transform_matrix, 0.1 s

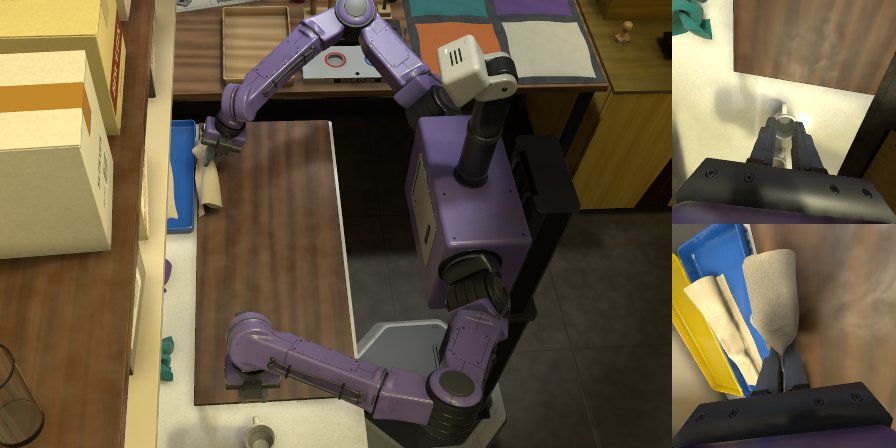R 577 -285 58, 37 -1 -93, -93 4 -37, 9. L 500 357 143, 0 0 -100, -100 4 0, 25. Base. Camera 494 979 1540, -11 -58 -81, -99 10 6
right matrix: -0.036 -0.930 0.367 0.577 -0.999 0.036 -0.008 -0.285 -0.006 -0.367 -0.930 0.058; gripper: 0.009
left matrix: -0.040 -0.999 0.005 0.500 -0.999 0.040 0.000 0.357 0.000 -0.005 -1.000 0.143; gripper: 0.025
base: 0.000 0.000 0.000

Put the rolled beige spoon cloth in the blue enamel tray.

right matrix: -0.037 -0.929 0.368 0.590 -0.999 0.036 -0.008 -0.285 -0.005 -0.368 -0.930 0.047; gripper: 0.007
left matrix: -0.040 -0.999 0.002 0.500 -0.999 0.040 0.000 0.357 0.000 -0.002 -1.000 0.143
base: 0.000 0.000 -0.001
